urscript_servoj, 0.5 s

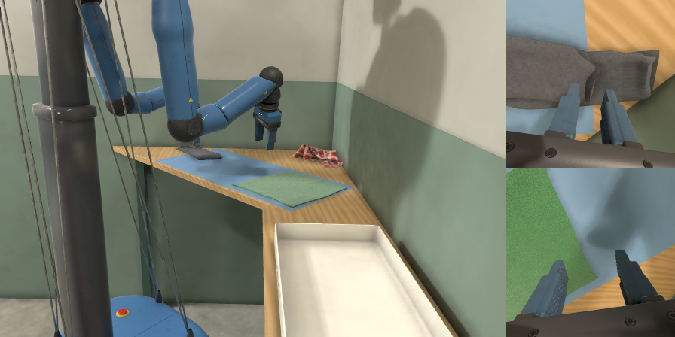R joints 12 -2 120 17 -109 13, 438 -227 932, 19 24 -95, 27 92 28, 59. L joints 0 10 94 1 -97 -20, 520 217 859, 11 -1 -99, 33 94 3, 28. Torso joints 730. Base. Camera -634 -1099 1241, 73 62 -28, 65 -76 2
servoj([0.2024, -0.0331, 2.0865, 0.2907, -1.9009, 0.2193]) # right
rq_move(96) # right
servoj([0.0083, 0.1708, 1.6352, 0.0092, -1.6975, -0.3490]) # left
rq_move(178) # left
set_torso([0.730])
set_base([0.000, 0.000, 0.0000])

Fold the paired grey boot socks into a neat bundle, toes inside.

servoj([-0.2032, 0.1659, 1.7278, -0.0297, -1.8397, -0.3521]) # left
rq_move(128) # left
